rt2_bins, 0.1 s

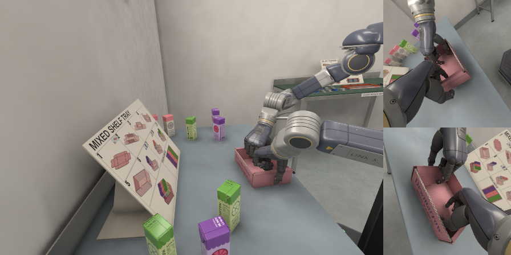R 530 -17 898, 1 1 -100, 77 64 1, 18, tips 15 23 124, 15 69 125, 7 43 74, -10 40 66, -21 39 60. L 534 104 916, 1 0 -100, -10 99 0, 22, tips 15 -23 124, 15 -77 126, 6 -44 73, -10 -40 65, -21 -39 59. Base. Camera 774 584 1293, 1 -93 -37, -100 2 -7

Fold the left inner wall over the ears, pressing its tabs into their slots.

0 128 128 128 128 128 128 173 128 128 128 128 128 128 128 128 128 128 128 128 128 128 128 128 128 128 128 128 128 206 128 128 128 128 129 128 128 128 129 128 128 128 128 128 128 128 128 128
